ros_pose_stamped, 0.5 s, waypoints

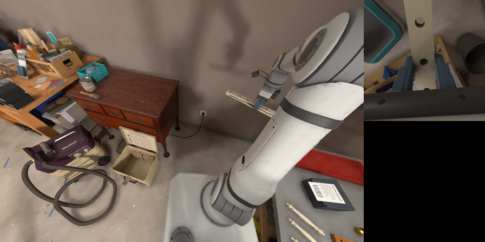R 491 -211 251, 0 0 -100, 78 -63 0, 28. Base. Camera 0 156 706, 62 5 -79, 8 -100 0
pose: {position: {x: 0.4911, y: -0.2105, z: 0.2511}, orientation: {x: 0.902, y: 0.431, z: -0.002, w: 0.001}}
gripper: {position: 0.0275}
base: {forward: 0.0000, left: 0.0000, turn_left: 0.000}

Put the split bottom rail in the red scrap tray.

pose: {position: {x: 0.4521, y: -0.2869, z: 0.2323}, orientation: {x: 0.988, y: 0.155, z: 0.000, w: -0.001}}
gripper: {position: 0.0000}
base: {forward: 0.0001, left: 0.0000, turn_left: 0.000}
